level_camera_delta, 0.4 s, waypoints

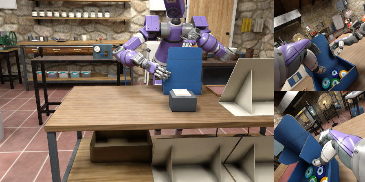R 188 284 1311, 92 37 -7, -7 0 -100, 54, tips 15 6 123, 21 75 125, 4 74 125, -13 75 122. L 294 199 1414, -26 89 -36, 29 43 85, 55, tips 15 -11 124, 21 -82 125, 4 -82 125, -12 -82 121. Base. Camera 416, 0 29 96, 100 -1 0

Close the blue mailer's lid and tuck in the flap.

R443498498500499500494t500507501i500501500m500500500r500500500 L493421471453513523499t500500500i500500500m500501500r500499500 B500500500
